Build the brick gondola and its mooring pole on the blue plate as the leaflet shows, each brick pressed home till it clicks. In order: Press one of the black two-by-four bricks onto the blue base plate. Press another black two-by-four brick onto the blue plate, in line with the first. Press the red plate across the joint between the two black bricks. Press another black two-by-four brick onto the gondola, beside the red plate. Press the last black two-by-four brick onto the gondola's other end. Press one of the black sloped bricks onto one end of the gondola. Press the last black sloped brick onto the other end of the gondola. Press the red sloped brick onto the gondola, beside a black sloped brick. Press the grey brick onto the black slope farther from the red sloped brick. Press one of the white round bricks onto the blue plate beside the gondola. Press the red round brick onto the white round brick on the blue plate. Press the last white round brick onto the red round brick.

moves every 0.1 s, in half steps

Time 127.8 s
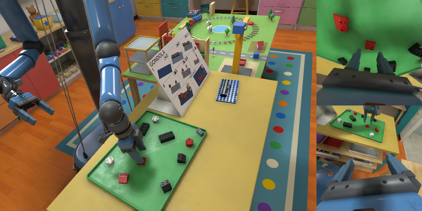C540 R363635407576553463480465409094e321599509 L463664371526597497511500599047e435591450

L504540498500502500500
L501538498
L500526500500500500460
L500514500500500500460
L500504500500500500460
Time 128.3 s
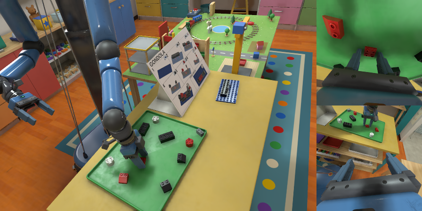C540 R363636407576553463480465409094e321599509 L463671371526597498511499599047e435590448

L500500500
hold
L500500500500500500465
hold
L500496500
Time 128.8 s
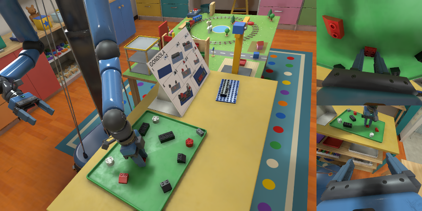C540 R363636407576553463480465409094e321599509 L463671371526597498511499599031e435590447

L502488501
L510472503
L522454504498496499500
L547442510494488498500
L572438517491480498500
